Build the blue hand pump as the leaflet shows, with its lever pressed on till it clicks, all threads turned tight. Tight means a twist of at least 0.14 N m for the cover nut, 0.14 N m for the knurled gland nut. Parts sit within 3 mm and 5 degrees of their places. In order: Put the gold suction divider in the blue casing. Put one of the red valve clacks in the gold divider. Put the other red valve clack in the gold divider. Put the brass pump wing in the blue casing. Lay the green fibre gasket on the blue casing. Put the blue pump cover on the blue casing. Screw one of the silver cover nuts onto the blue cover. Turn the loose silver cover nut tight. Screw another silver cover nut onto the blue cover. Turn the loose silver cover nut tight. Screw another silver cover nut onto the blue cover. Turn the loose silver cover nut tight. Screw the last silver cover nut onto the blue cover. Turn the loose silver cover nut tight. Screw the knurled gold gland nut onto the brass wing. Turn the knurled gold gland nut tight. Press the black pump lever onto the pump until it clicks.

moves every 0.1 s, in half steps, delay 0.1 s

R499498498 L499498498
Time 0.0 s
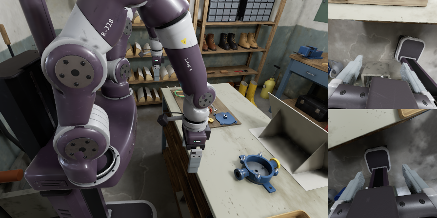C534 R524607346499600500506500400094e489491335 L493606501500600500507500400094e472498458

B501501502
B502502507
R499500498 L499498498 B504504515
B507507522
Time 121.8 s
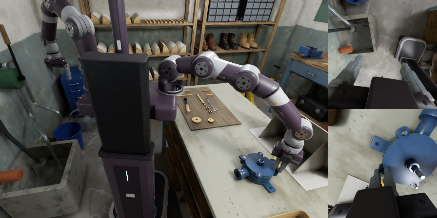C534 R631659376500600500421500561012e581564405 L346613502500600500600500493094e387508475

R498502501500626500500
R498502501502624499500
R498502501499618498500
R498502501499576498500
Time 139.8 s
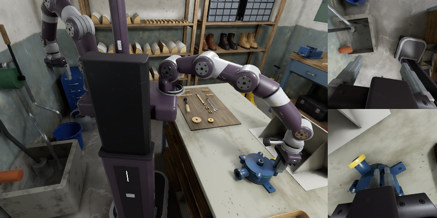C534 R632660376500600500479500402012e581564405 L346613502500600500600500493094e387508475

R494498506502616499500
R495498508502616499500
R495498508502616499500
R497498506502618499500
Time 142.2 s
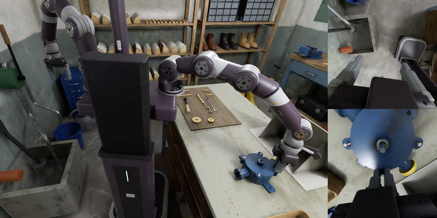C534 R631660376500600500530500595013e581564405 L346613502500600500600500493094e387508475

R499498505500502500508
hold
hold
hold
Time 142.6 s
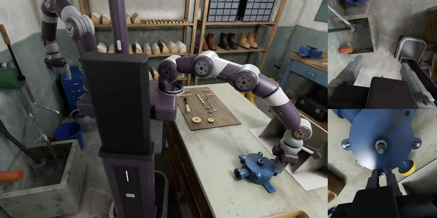C534 R631660377500600500531500595021e581564405 L346613502500600500600500493094e387508475

hold
R500486500
R499472503
R495450512500496500500
R490438527500492500500
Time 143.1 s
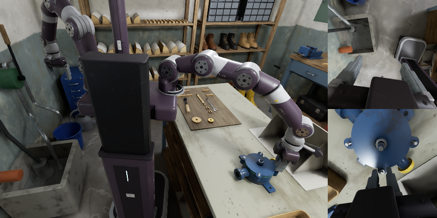C534 R631656377500600500531500595021e581562405 L346613502500600500600500493094e387508475

R481450567500480500500
R470476606501470502500
R464496628501464502500
R464502635501462502500
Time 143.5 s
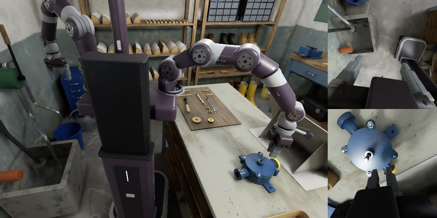C534 R628649389500600499519500598021e579547412 L346613502500600500600500493094e387508475

R464506635501460502500
R463508634503460501500
R461508635503462501500
R463506634503462501500
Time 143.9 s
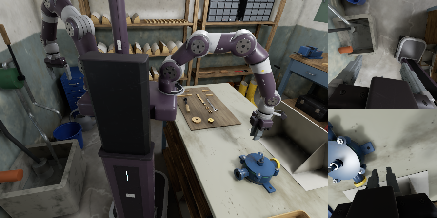C534 R619650419500600499488501599021e579538427 L346613502500600500600500493094e387508475

R461508635501462502500
R461508635501462502500
R461508635503462501500
R463506634503460501500
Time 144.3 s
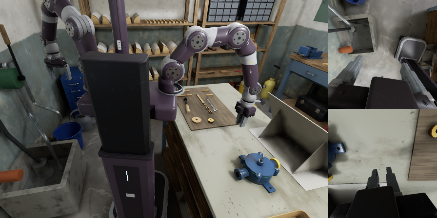C534 R611651447500600499462501592021e577534444 L346613503500600500600500493094e387508475

R459508631503460501500
R457508632503462501500
R455508631503462501500
R453508632503462501500
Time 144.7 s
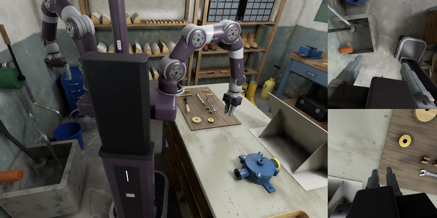C534 R603653474500600499438501578021e574534462 L346613503500600500600500493094e387508475

R452508631503462501500
R451508629503460501500
R450508627503460501500
R451506629503462501500
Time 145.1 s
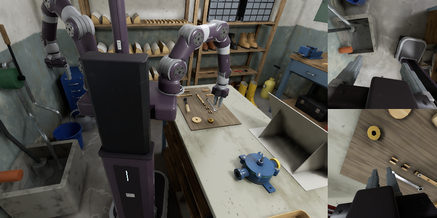C534 R594655497500600499421501561021e567536479 L346613503500600500600500493094e387508475

R450508623503464501500
R452512615503466501500
R463526587503474501500
R478540557503482501500
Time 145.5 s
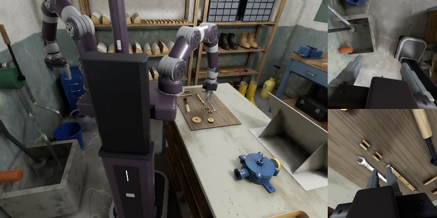C534 R583657524501600499407501536021e559541494 L346613503500600500600500493094e387508475

R489548528
R495546512503496501500
R499530503
R500510500
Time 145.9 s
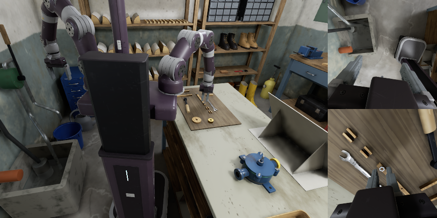C534 R581667530500600499405500531021e558550500 L346613503500600500600500493094e387508475

hold
hold
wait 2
R502498496
hold
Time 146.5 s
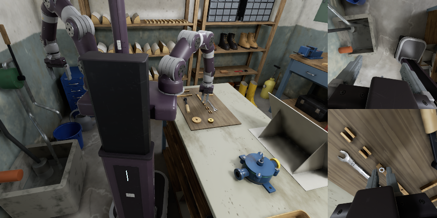C534 R581667530500600500405500531021e558551500 L346613503500600500600500493094e387508475

hold
hold
R499508498
R499516498500498500500
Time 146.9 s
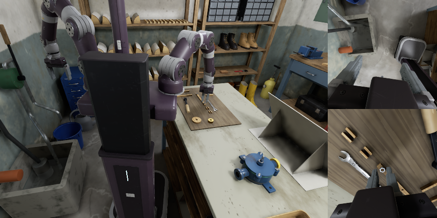C534 R581667530500600500405500531021e559551500 L346613503500600500600500493094e387508475

R499520498
R501518497
R501510497
hold
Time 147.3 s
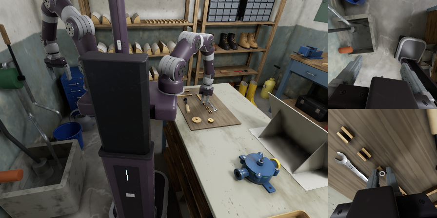C534 R581672530500600500405500530021e559554501 L346613503500600500600500493094e387508475

hold
R499498498500500500479
hold
hold
hold
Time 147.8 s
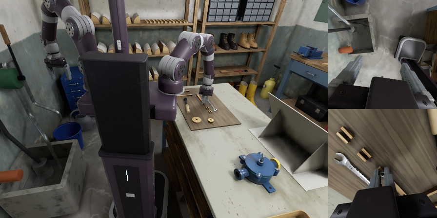C534 R581672530500600500405500530012e559555501 L346613503500600500600500493094e387508475

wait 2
R499486498
R501470497
R502448492500496500500
R508434479500486500500
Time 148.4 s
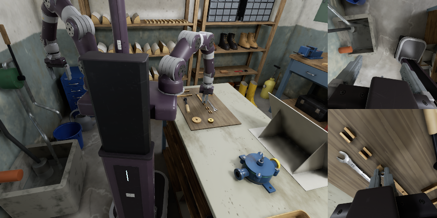C534 R581668530500600500404500530012e559552501 L346613503500600500600500493094e387508475

R522442447498460501500
R534460412498436501500
R545476387498418501500
R550484377497410499500
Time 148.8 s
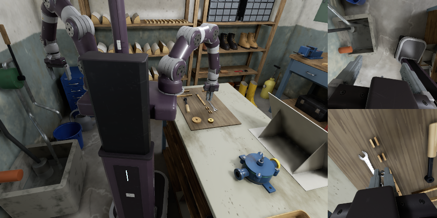C534 R586657517500600501400500497012e561541493 L346613503500600500600500493094e387508475

R554488371497404499500
R552486372497404499500
R551486370497404499500
R548486369497404499500
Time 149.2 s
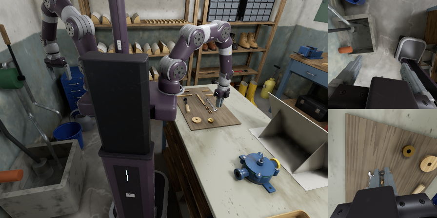C534 R597655492500600501424501435012e569536477 L346613503500600500600500493094e387508475

R543486368497402499500
R537486366497402499500
R530486366495402499500
R524486365495402499500
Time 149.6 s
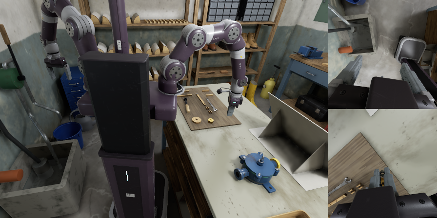C534 R606652465500600502484502401012e574533459 L346613503500600500600500493094e387508475

R518486362497402499500
R512486363497402499500
R504486361496402500500
R501486360496404500500
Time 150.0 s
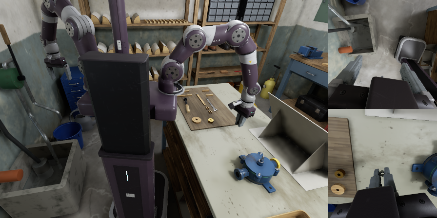C534 R609649437500600502553501415012e575531441 L346613503500600500600500493094e387508475

R497486362496404500500
R497486362496402500500
R496486363496402500500
R496484363498404501500
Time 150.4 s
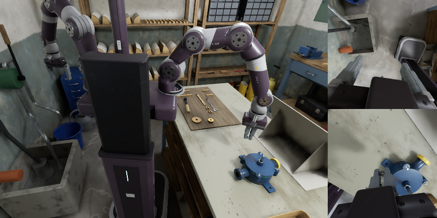C534 R609647413500600501592500460012e573531424 L346613502500600500600500493094e387508475

R494486364498404501500
R495488366497406499500
R496494379496416500500
R496502400496430500500
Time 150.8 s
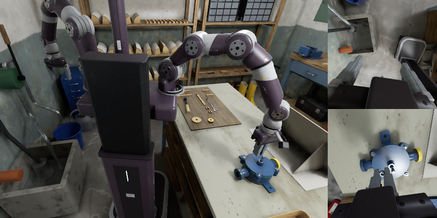C534 R609644381500600501594500535012e570535408 L346613502500600500600500493094e387508475

R497522432497452499500
R498542462499472498500
R500552484497486499500
R500548496
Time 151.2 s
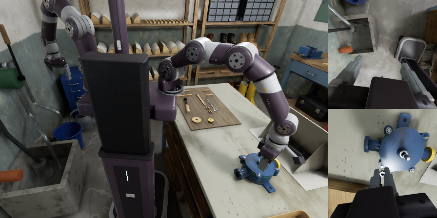C534 R608650369500600501579500561012e569543400 L346613502500600500600500493094e387508475

R501530502
R501510502500500500500
hold
hold
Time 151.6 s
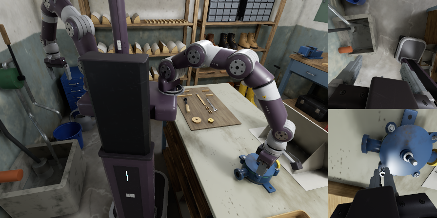C534 R609655368500600500578500562012e570548399 L346613502500600500600500493094e387508475

hold
hold
R499500503
R498500504
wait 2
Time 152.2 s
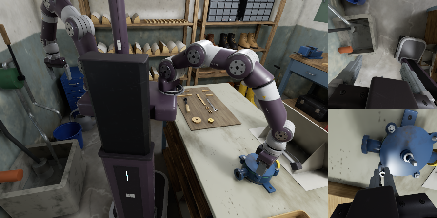C534 R608655369500600500578500562012e570548399 L346613502500600500600500493094e387508475

hold
R499500503
R499504503
R498508501
R500510500
R499512503
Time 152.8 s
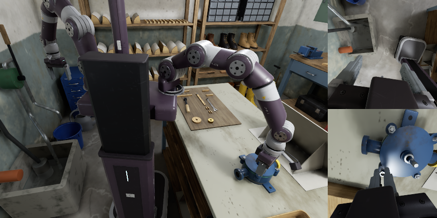C534 R608656369500600500578500562012e571549398 L346613502500600500600500493094e387508475

R499512503
R499510503
R499508503
hold
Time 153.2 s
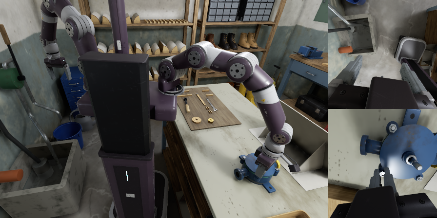C534 R608659369500600500578500562012e571551398 L346613502500600500600500493094e387508475

hold
hold
R499502503500550500500
R499502503502600499500
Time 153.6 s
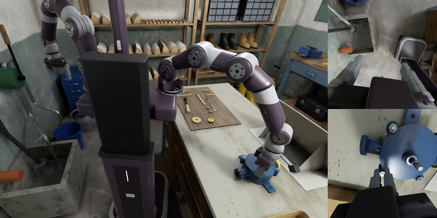C534 R608659369500600500580500560012e571551398 L346613502500600500600500493094e387508475

R499502503501622497500
R499502503499626498500
R498502504500626500500
R498502504502626499500
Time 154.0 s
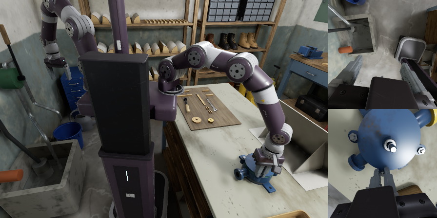C534 R608659369500600500599500489012e571551398 L346613502500600500600500493094e387508475

R498502504502626499500
R498502504502626499500
R498502504501626497500
R498502504499626498500
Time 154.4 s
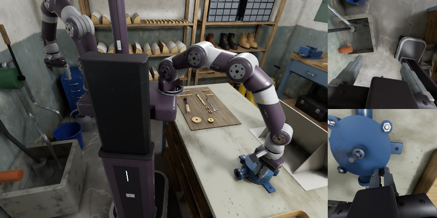C534 R608659369500600500553500415012e571551398 L346613502500600500600500493094e387508475

R498502504502626499500
R498502504502624499500
R498502504502626499500
R499502503502626499500
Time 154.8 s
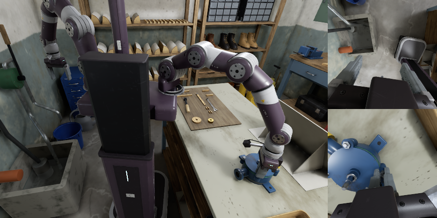C534 R608659369500600500457500410012e571551398 L346613502500600500600500493094e387508475

R499502503502626499500
R499502503501626497500
R499502503501626497500
R499502503501626497500
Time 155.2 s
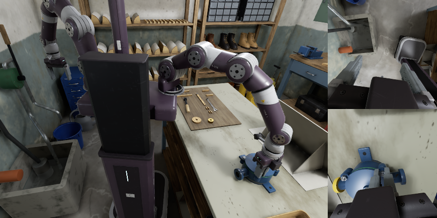C534 R608659369500600500402500479012e571551398 L346613502500600500600500493094e387508475

R499502503502624499500
R499502503499626498500
R499502503499626498500
R499502503501626497500
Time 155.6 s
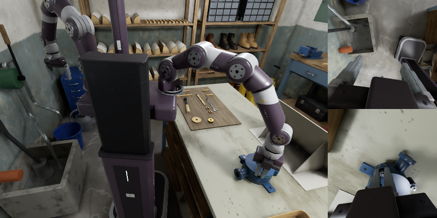C534 R608659369500600500416500554012e571551398 L346613502500600500600500493094e387508475

R499502503501626497500
R499502503501626497500
R499502503499626498500
R499502503500618500500
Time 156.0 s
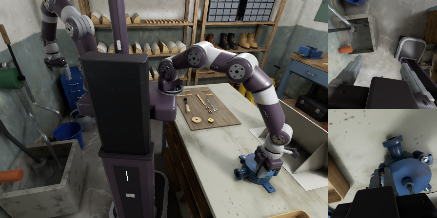C534 R608659369500600500501500600012e571551398 L346613502500600500600500493094e387508475

R499502503500576500500
R499502503500530500500
hold
hold
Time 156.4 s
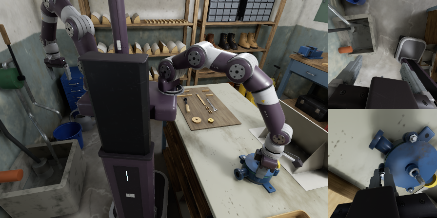C534 R608659369500600500544500590012e571552398 L346613502500600500600500493094e387508475

R499502503500490500510
R499502503500478500509
R499502503500464500500
R499498503500448500500
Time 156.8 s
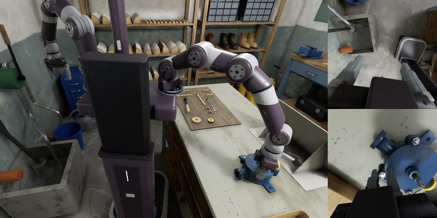C534 R608660369500600500538500593022e571552398 L346613502500600500600500493094e387508475

R499498503500420500500
R498496501500392500500
R498498501500378500500
R500498500500376500500
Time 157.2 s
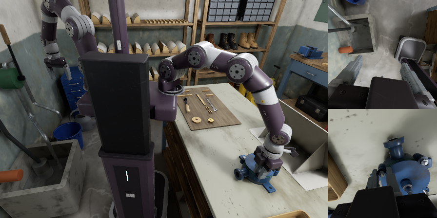C534 R608660369500600500472500596021e571551398 L346613502500600500600500493094e387508475

R501498502499376503500
R501496502499376503500
R499498503500376500500
R498498501500376500500
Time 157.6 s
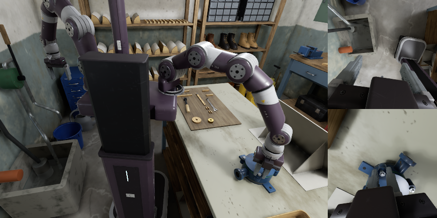C534 R608660369500600500408500538021e571551398 L346613502500600500600500493094e387508475

R498498501500376500500
R499496503499376503500
R499498503499376503500
R501498502500374500500
